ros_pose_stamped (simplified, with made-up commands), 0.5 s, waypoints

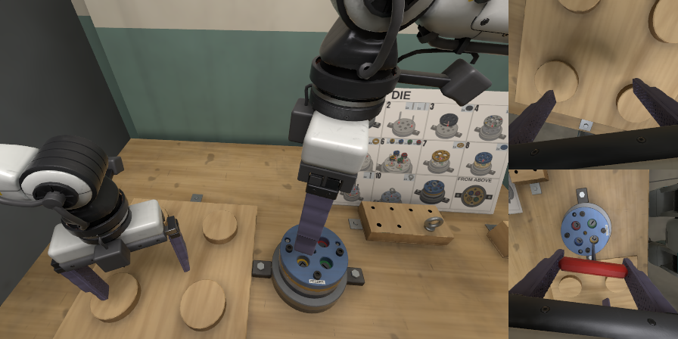R 358 -72 230, 0 0 -100, -95 31 0, 95. L 326 203 71, 0 0 -100, 38 -92 0, 128. Base. Camera 153 3 502, 73 3 -68, 3 -100 0
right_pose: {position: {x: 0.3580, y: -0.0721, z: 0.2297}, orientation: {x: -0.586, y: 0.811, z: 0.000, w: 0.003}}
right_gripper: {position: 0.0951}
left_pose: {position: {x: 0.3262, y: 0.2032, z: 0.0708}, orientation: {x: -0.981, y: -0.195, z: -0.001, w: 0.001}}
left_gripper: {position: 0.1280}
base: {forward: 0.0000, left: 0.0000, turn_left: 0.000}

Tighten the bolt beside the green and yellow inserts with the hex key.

right_pose: {position: {x: 0.3421, y: -0.0881, z: 0.2297}, orientation: {x: -0.926, y: 0.379, z: 0.001, w: 0.000}}
right_gripper: {position: 0.0854}
left_pose: {position: {x: 0.3263, y: 0.2032, z: 0.0706}, orientation: {x: -0.981, y: -0.195, z: -0.001, w: 0.000}}
